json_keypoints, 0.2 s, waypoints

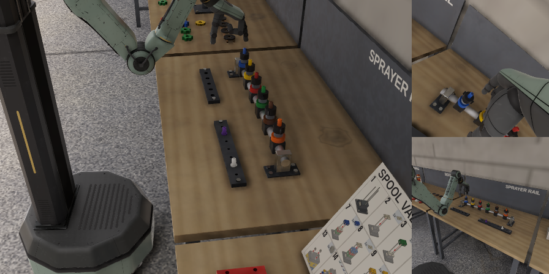R 629 90 997, 0 0 -100, 99 14 0, 72, tips 19 -6 149, 20 117 150, 8 53 89, -13 48 79. Base. Camera 502 -1509 1685, 2 82 -58, 100 -3 -1
{"arm": {"points": [628.4, 89.1, 1116.7, 583.3, 83.2, 996.5, 674.1, 96.1, 996.8], "thumb": [19.5, -5.7, 148.5], "index": [19.6, 117.4, 149.9], "middle": [8.2, 52.9, 89.2], "ring": [-13.2, 48.2, 79.4]}, "base": [0.0, 0.0, 0.000]}

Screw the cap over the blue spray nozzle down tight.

{"done": true}
